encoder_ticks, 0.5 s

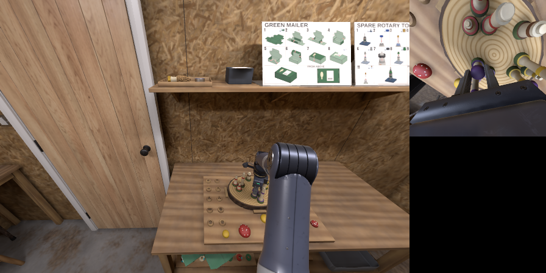R joints 16 48 73 0 60 -82, 562 -147 109, 0 0 -100, 91 -42 0, 32. Torso joints 508. Base. Camera 32 152 760, 87 -1 -49, -1 -100 0
2234,2593,2876,2047,2726,1118,32,508,0,0,2048

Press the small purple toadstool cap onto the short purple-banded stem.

2235,2592,2876,2047,2727,1117,47,508,0,0,2048
